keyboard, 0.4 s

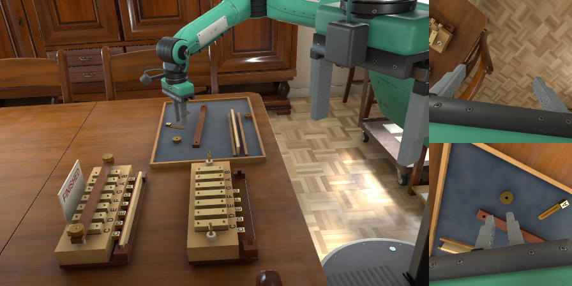R -129 483 1050, 0 100 0, -58 0 81, 20. L 144 188 362, 0 100 0, 48 0 -87, 110. Base. Camera 576, -3 48 88, 100 6 0

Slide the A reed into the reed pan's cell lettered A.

R> a18 f5 w35 e16
